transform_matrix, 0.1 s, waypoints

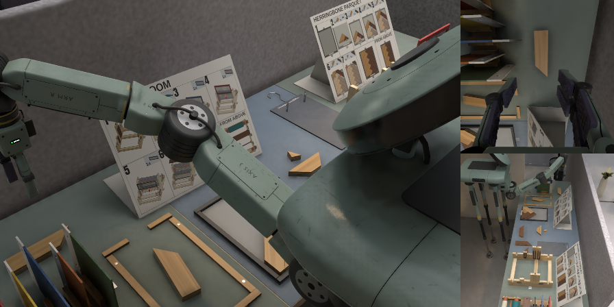R 769 310 1043, -2 1 -100, 100 -3 -2, 63. Base. Camera -44 494 1677, 58 -54 -62, -68 -73 0
matrix: 0.031 0.999 -0.021 0.769 1.000 -0.031 0.005 0.310 0.005 -0.021 -1.000 1.043; gripper: 0.063
base: 0.000 0.000 0.000

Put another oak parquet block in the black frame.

matrix: 0.079 0.997 -0.012 0.785 0.997 -0.079 0.009 0.331 0.008 -0.013 -1.000 0.947
